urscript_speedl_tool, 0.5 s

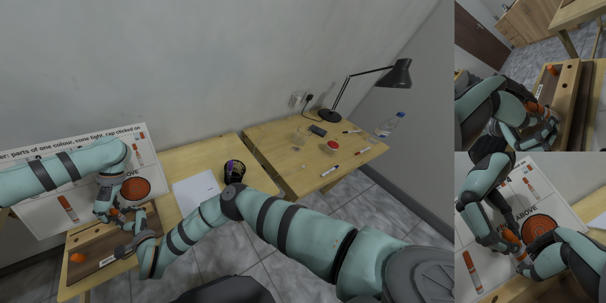R -317 547 179, -96 24 16, 16 0 99, 14, tips 14 26 104, 19 52 105, 3 53 105. L -317 504 180, -4 100 0, 8 0 100, 14, tips 13 -26 105, 18 -54 105, 4 -51 105. Base. Camera 615, 6 74 67, 100 -7 0

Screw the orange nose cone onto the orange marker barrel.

speedl(in_tool([0.000, 0.000, 0.000, 0.00, 0.00, 0.00]), a=5) # right
rq_move(255) # right
set_thumb([-0.002, 0.000, 0.001]) # right
set_index([0.000, 0.000, 0.000]) # right
set_middle([-0.001, -0.002, -0.001]) # right
speedl(in_tool([0.000, -0.001, 0.000, -0.01, 0.00, -1.26]), a=5) # left
rq_move(178) # left
set_thumb([0.000, 0.015, 0.001]) # left
set_index([0.000, -0.011, 0.001]) # left
set_middle([0.000, -0.010, 0.001]) # left
set_base([0.000, 0.000, 0.000])
